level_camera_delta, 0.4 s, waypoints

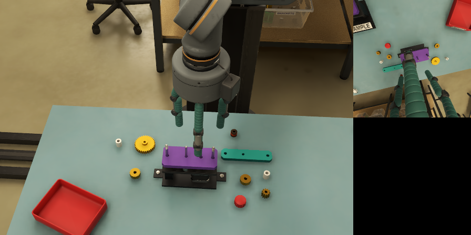R 31 697 560, 0 100 0, -90 0 -43, 83. Base. Camera 857, -2 76 65, 100 2 0

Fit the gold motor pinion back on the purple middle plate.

R586513467500500500449
